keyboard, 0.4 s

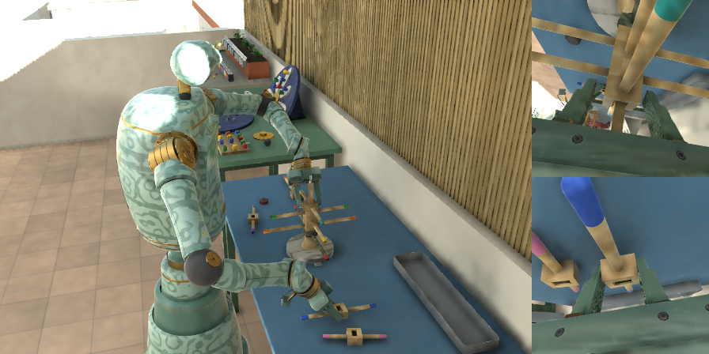R 176 1020 1185, 61 78 15, -24 0 97, 39. L 127 865 1565, 15 77 -62, 97 0 23, 60. Base. Camera 1058, -1 44 90, 100 3 0

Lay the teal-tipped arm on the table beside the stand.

R> x10 L> x40
